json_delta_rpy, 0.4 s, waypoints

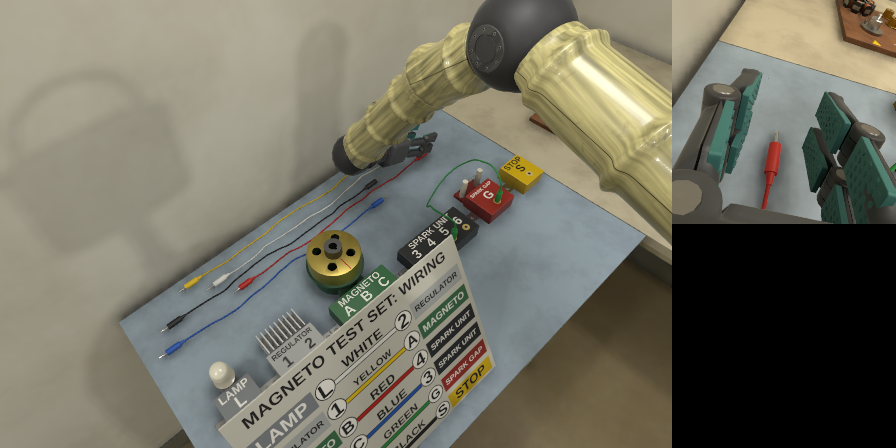R 836 -589 850, -8 -92 -39, -100 9 0, 44. Camera 371 102 1626, 45 -38 -81, -71 -70 -7

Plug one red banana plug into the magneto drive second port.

{"arm": {"position": {"x": -4.9, "y": 3.3, "z": -29.5}, "rotation": {"roll": 0.1, "pitch": 0.0, "yaw": 0.5}, "grip": 0.18}}
